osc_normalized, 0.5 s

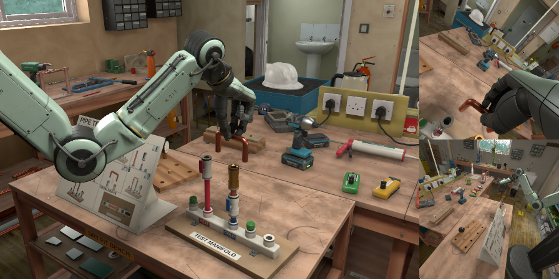R 546 -405 1176, 0 0 -100, 94 -34 0, 9, tips 20 41 148, 30 70 149, 8 69 150, -14 51 68. Base. Camera -325 -675 1516, 87 33 -37, 35 -94 -2

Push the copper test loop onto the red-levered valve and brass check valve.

[0.017, -0.011, 0.003, 0.000, 0.000, 0.000, 1.00, -0.007, -0.001, -0.001, 0.000, 0.000, 0.000, -0.002, -0.007, -0.006, 0.000, 0.006, -0.006, 0.000, 0.000, 0.000]
